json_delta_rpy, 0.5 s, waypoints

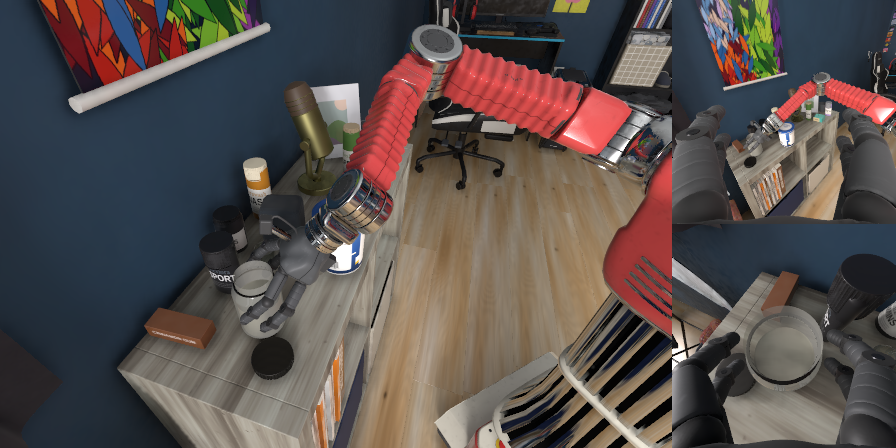R 710 -349 79, 68 -21 -70, -30 -95 0, 97, tips 18 -57 147, 18 56 147, -18 57 147, -18 -57 147. L 454 41 441, 9 -99 -7, -99 -8 -14, 126, tips 18 74 147, 18 -74 147, -18 -74 147, -18 74 147. Camera 749 51 535, -32 -70 -63, -90 43 -2

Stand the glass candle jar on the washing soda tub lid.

{"right": {"position": {"x": 0.9, "y": -0.5, "z": -2.6}, "rotation": {"roll": 0.0, "pitch": -0.1, "yaw": 0.0}, "grip": 0.72, "thumb": {"thumb_x": 0.0, "thumb_y": 3.5, "thumb_z": 0.0}, "index": {"index_x": 0.0, "index_y": -4.0, "index_z": 0.0}, "middle": {"middle_x": 0.0, "middle_y": -5.1, "middle_z": 0.0}, "ring": {"ring_x": 0.0, "ring_y": 4.0, "ring_z": 0.0}}, "left": {"position": {"x": -0.2, "y": 0.2, "z": 0.1}, "rotation": {"roll": 0.0, "pitch": -0.1, "yaw": 0.0}}}
